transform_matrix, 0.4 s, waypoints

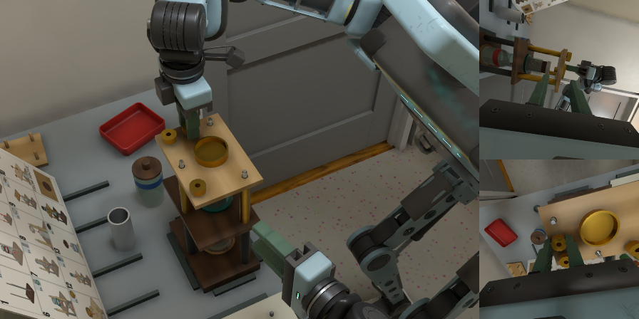R 550 -173 292, 0 0 -100, 0 100 0, 24. L 536 71 265, 24 -97 0, -1 0 100, 36. Camera 793 544 1066, -28 -59 -75, -90 43 -1
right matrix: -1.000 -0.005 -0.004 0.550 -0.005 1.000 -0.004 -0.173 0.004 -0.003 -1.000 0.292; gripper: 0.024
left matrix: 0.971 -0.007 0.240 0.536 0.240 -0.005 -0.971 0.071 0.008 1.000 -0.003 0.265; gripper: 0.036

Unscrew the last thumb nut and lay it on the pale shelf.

right matrix: -0.996 0.085 -0.005 0.549 0.085 0.996 -0.004 -0.172 0.004 -0.004 -1.000 0.304; gripper: 0.036
left matrix: 0.971 -0.003 0.240 0.543 0.240 -0.009 -0.971 0.020 0.005 1.000 -0.008 0.269
